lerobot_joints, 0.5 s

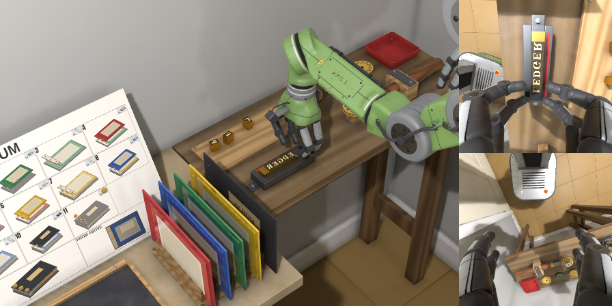R joints -42 -47 93 68 114 154 66, 318 13 241, 0 0 -100, 0 100 0, 126, tips 18 -74 147, 18 74 147, -18 74 147, -18 -74 147. L joints 20 -10 42 63 35 -117 -142, 450 349 51, -2 7 -100, 95 32 0, 26, tips 18 21 130, 18 -21 130, -18 -22 147, -18 21 147. Torso joints 814. Base. Camera -685 804 1210, 70 -19 -69, -30 -95 -5
{"right_j1.pos": -41.6, "right_j2.pos": -46.6, "right_j3.pos": 93.3, "right_j4.pos": 68.4, "right_j5.pos": 114.5, "right_j6.pos": 154.3, "right_j7.pos": 66.1, "right_grip.pos": 100, "right_thumb_x.pos": 18.4, "right_thumb_y.pos": -73.8, "right_thumb_z.pos": 146.7, "right_index_x.pos": 18.4, "right_index_y.pos": 73.6, "right_index_z.pos": 146.7, "right_middle_x.pos": -18.4, "right_middle_y.pos": 73.6, "right_middle_z.pos": 146.7, "right_ring_x.pos": -18.4, "right_ring_y.pos": -73.6, "right_ring_z.pos": 146.7, "left_j1.pos": 19.6, "left_j2.pos": -9.8, "left_j3.pos": 41.7, "left_j4.pos": 63.3, "left_j5.pos": 35.0, "left_j6.pos": -116.8, "left_j7.pos": -141.9, "left_grip.pos": 21, "left_thumb_x.pos": 18.4, "left_thumb_y.pos": 21.0, "left_thumb_z.pos": 130.5, "left_index_x.pos": 18.4, "left_index_y.pos": -21.1, "left_index_z.pos": 130.4, "left_middle_x.pos": -18.4, "left_middle_y.pos": -21.6, "left_middle_z.pos": 147.0, "left_ring_x.pos": -18.4, "left_ring_y.pos": 20.9, "left_ring_z.pos": 146.6, "t1.pos": 813.9, "forward.pos": 0.0, "left.pos": 0.0, "turn_left.pos": 0.0}

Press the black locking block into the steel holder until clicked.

{"right_j1.pos": -41.5, "right_j2.pos": -46.5, "right_j3.pos": 93.3, "right_j4.pos": 68.3, "right_j5.pos": 114.5, "right_j6.pos": 154.3, "right_j7.pos": 66.1, "right_grip.pos": 100, "right_thumb_x.pos": 18.4, "right_thumb_y.pos": -73.8, "right_thumb_z.pos": 146.7, "right_index_x.pos": 18.4, "right_index_y.pos": 73.6, "right_index_z.pos": 146.7, "right_middle_x.pos": -18.4, "right_middle_y.pos": 73.6, "right_middle_z.pos": 146.7, "right_ring_x.pos": -18.4, "right_ring_y.pos": -73.6, "right_ring_z.pos": 146.7, "left_j1.pos": 19.7, "left_j2.pos": -14.0, "left_j3.pos": 42.9, "left_j4.pos": 66.4, "left_j5.pos": 35.3, "left_j6.pos": -117.2, "left_j7.pos": -141.8, "left_grip.pos": 21, "left_thumb_x.pos": 18.4, "left_thumb_y.pos": 21.0, "left_thumb_z.pos": 130.4, "left_index_x.pos": 18.4, "left_index_y.pos": -21.3, "left_index_z.pos": 130.5, "left_middle_x.pos": -18.4, "left_middle_y.pos": -22.1, "left_middle_z.pos": 147.3, "left_ring_x.pos": -18.4, "left_ring_y.pos": 21.4, "left_ring_z.pos": 146.9, "t1.pos": 813.9, "forward.pos": -0.1, "left.pos": 0.0, "turn_left.pos": 0.0}
